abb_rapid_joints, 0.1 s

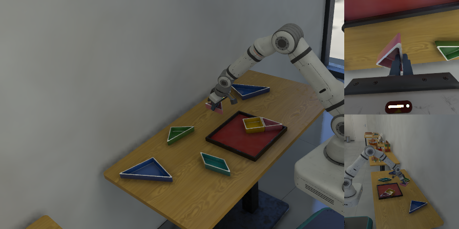R joints -14 35 100 -12 18 18, 693 148 100, 45 5 -89, -11 99 0, 5. Torso joints 412. Base. Camera -555 1165 1127, 72 -44 -54, -59 -80 -14
MoveAbsJ [-14.5,35.4,99.9,-12.1,18.4,18.5], vmax, fine, tool0;
g_MoveTo 5.3;
Set_torso [411.9];
Set_base [0.0,0.0,0.0];

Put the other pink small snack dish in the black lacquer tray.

MoveAbsJ [-16.2,34.5,101.3,-24.5,20.8,39.6], vmax, fine, tool0;
g_MoveTo 0.5;
Set_base [0.2,0.0,0.0];
